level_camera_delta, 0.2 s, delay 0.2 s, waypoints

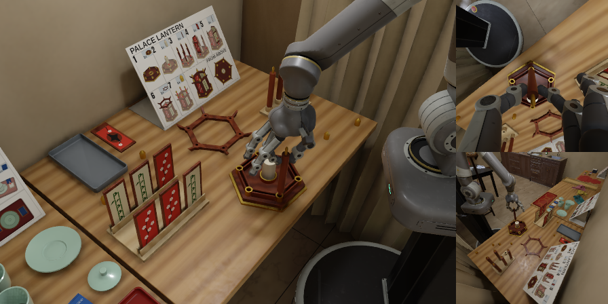R 164 773 787, -2 100 -1, -98 -2 -20, 16, tips 0 -20 176, 30 95 176, 0 19 178, -30 94 176. Base. Camera 969, 1 69 72, 100 -2 0

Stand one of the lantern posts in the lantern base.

R499511500501500498486t500507498i500501500m500489496r500500500
